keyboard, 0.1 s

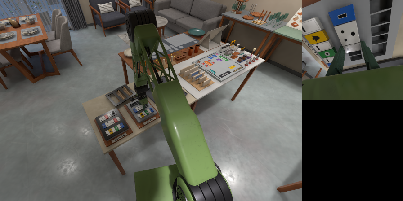R -76 945 747, 0 100 0, -55 0 84, 44. Head -11 49. Camera 986, 0 75 66, 100 0 0

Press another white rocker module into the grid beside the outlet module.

> z10
